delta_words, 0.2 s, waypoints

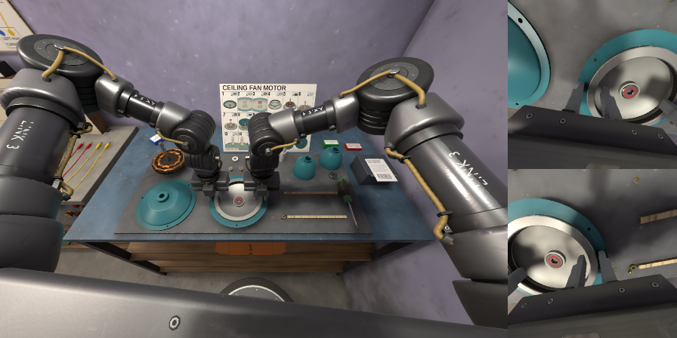R 24 533 317, 0 100 0, 100 0 0, 24. L -136 533 316, 0 100 0, 100 0 0, 31. Base. Head 6 50. Camera 587, 0 77 64, 100 0 0

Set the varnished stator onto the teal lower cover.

R right 20 up 25 cw 6 open 1 L left 17 up 22 away 14 ccw 7 open 7 B500500500
